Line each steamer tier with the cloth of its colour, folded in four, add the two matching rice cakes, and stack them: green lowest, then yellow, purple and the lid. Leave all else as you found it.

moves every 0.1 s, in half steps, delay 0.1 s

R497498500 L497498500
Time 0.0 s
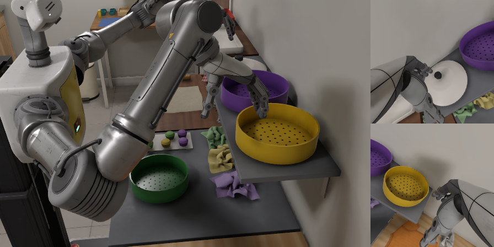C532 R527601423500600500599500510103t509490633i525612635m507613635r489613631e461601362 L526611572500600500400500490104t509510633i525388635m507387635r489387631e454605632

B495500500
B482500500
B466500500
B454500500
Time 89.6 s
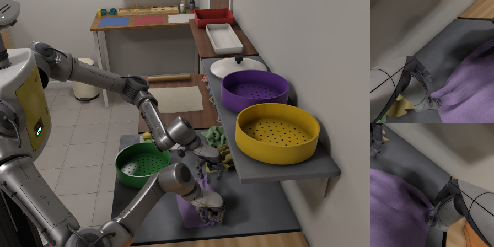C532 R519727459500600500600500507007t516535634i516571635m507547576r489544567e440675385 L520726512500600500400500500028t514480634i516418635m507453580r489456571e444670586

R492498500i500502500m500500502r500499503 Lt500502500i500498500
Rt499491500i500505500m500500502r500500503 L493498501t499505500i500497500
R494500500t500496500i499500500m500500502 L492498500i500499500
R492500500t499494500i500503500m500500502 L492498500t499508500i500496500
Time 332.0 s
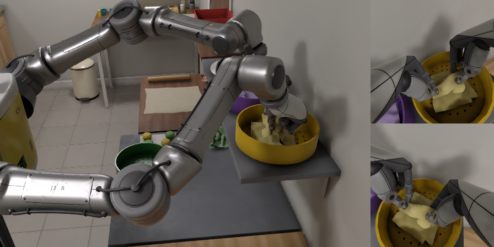C532 R559629447481590539598518508000t517541634i518558635m507548570r489546562e479620376 L557627464483595475402483499000t518455634i518440635m507451568r489453560e459579515

R496512498e501498507 L494520500497500503500t501487495
R497512500497498500500e501500507 L497518500497500500500t501486495
R497510500497500497500e501502504 L497516503497498497500t501486495
R497510503497500494500 L497514503497498494500t501486495
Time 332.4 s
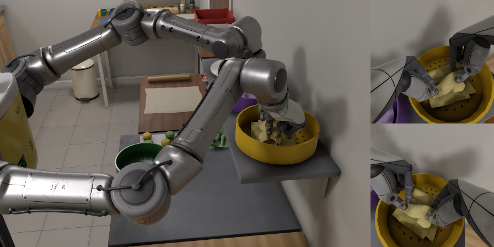C532 R558633447477591536597521509000t517541634i518558635m507548570r489546562e479620377 L556632464480594473402479498000t518455634i518440635m507451568r489453560e459580517

R496508501498500491500 L497512503498500491500t501486495
R496508501496500490500 L496514501496500490500t501486495e497502508
R497506500498500491500 L496510501498500491500t501486495e497504506
Lt501487495
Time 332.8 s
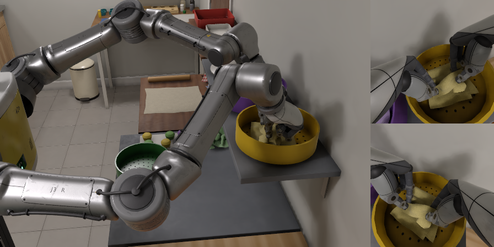C532 R558635447482592534598516509000t517541634i518558635m507548570r489546562e479622375 L556635465485595471401484498000t518455634i518440635m507451568r489453560e458579521

L497500500499500499500t501486495
Lt501486495
Lt501486495
Lt501486495
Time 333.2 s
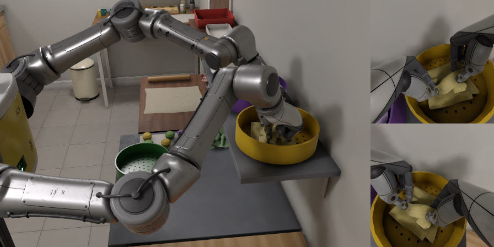C532 R558636447484593534599514509000t517541634i518558635m507548570r489546562e479623374 L557636465487595470401486498000t518455634i518440635m507451568r489453560e458579522

Lt501486495
R499498499 L497498500t501486495
Lt501487495
Lt501487495
Lt501486495
Lt501486495
Lt501486495
